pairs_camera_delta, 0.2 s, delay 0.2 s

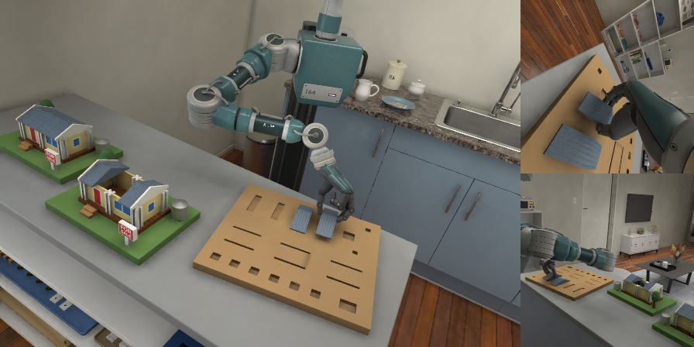R 198 113 1044, -27 95 17, 93 30 -20, 40, tips 15 18 125, 23 73 125, 6 73 126, -10 40 63, -21 39 57. Base. Camera 1538, 15 -84 -53

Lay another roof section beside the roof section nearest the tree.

position x=-59 y=-49 z=-31 rotation rx=+0.4 ry=+1.6 rz=+0.5 grip=-15 thumb thumb_x=+0 thumb_y=+6 thumb_z=-1 index index_x=+0 index_y=-2 index_z=+0 middle middle_x=+0 middle_y=-3 middle_z=+0 ring ring_x=+0 ring_y=+0 ring_z=-3 little little_x=+0 little_y=+1 little_z=-2 | base forward=+0 left=+0 turn_left=+0.0
